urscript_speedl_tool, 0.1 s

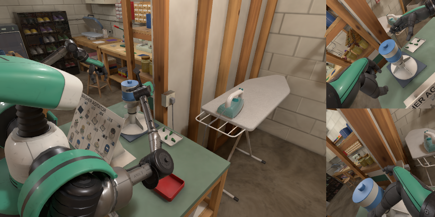R -135 429 977, -60 37 70, 76 1 65, 96, tips 15 -23 117, 21 117 118, 4 117 119, -13 118 115, -28 115 95. L -355 401 1014, 0 100 0, -83 0 -55, 28, tips 15 -17 124, 15 -76 125, 6 -44 74, -10 -41 66, -21 -40 60. Base. Camera 738, 0 50 87, 100 0 0

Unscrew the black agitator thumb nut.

speedl(in_tool([-0.048, 0.003, 0.049, 0.00, 0.00, 0.00]), a=5) # right
rq_move(0) # right
set_thumb([0.000, 0.000, 0.000]) # right
set_index([0.000, 0.000, 0.000]) # right
set_middle([0.000, 0.000, 0.000]) # right
set_ring([0.000, 0.000, 0.000]) # right
set_little([0.000, 0.000, 0.000]) # right
speedl(in_tool([0.008, 0.004, -0.006, -0.03, 0.01, -0.03]), a=5) # left
rq_move(180) # left
set_thumb([0.000, 0.000, 0.000]) # left
set_index([0.000, 0.000, 0.000]) # left
set_middle([0.000, 0.000, 0.000]) # left
set_ring([0.000, 0.000, 0.000]) # left
set_little([0.000, 0.000, 0.000]) # left
set_base([0.000, 0.000, 0.00])
